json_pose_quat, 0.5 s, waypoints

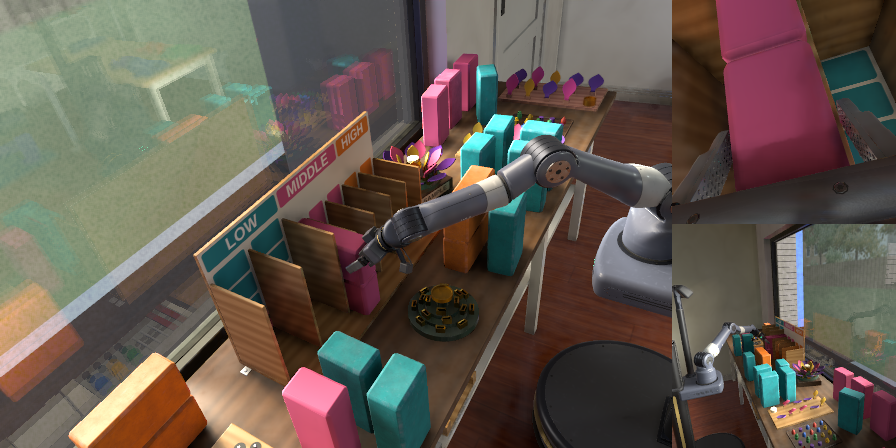R 685 455 204, 71 1 -71, -1 100 0, 89. Base. Camera 42 1259 1094, 53 -60 -60, -81 -56 -16
{"arm": {"position": [0.685, 0.455, 0.204], "rotation": [0.384, -0.006, 0.923, 0.001], "gripper": 0.089}, "base": [0.000, 0.000, 0.000]}

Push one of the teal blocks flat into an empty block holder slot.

{"arm": {"position": [0.628, 0.445, 0.228], "rotation": [0.391, -0.001, 0.920, 0.014]}}
